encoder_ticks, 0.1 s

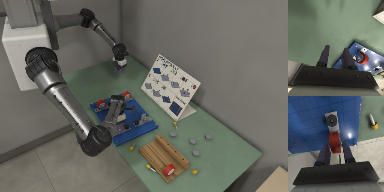R joints 35 54 -69 120 51 -83 51, 358 -249 92, 0 0 -100, 19 -98 0, 36. L joints 82 40 -112 98 80 -65 -91, 509 210 149, 0 0 -100, 46 -89 0, 36. Torso joints 482. Base. Camera 114 -1117 1052, 32 70 -63, 93 -37 6
2443,2663,1261,3409,2626,1105,2632,36,2984,2499,777,3157,2956,1313,1008,36,482,0,0,2048

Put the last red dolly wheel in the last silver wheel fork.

2463,2672,1251,3426,2641,1098,2643,36,2984,2499,777,3157,2956,1314,1008,36,482,0,0,2048
